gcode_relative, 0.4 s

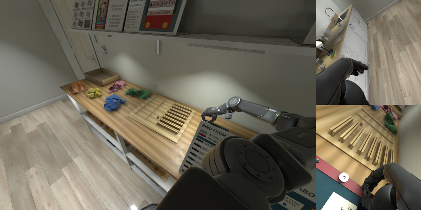R 183 -664 65, -1 0 -100, 99 17 -1, 13, tips 14 34 124, 24 60 125, 7 64 125, -9 40 61, -21 40 55. L 274 381 344, 0 0 -100, -87 -50 0, 96, tips 15 12 123, 21 -106 124, 4 -106 125, -13 -107 122, -28 -104 102. Base. Head -43 39. Camera 50 -59 622, 57 -53 -62, -68 -73 0

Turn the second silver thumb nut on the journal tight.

T1 G91 G1 X-0.3 Y0.0 Z-0.3 A-0.1 B-0.1 C5.7 S15.9
T1 M100 (thumb) -1.9 -12.0 3.9
T1 M100 (index) 1.1 7.6 1.7
T1 M100 (middle) 0.3 8.4 2.3
T1 M100 (ring) 0.1 0.0 2.4
T1 M100 (little) -0.4 -1.2 2.5
T2 G91 G1 X0.5 Y0.0 Z-0.1
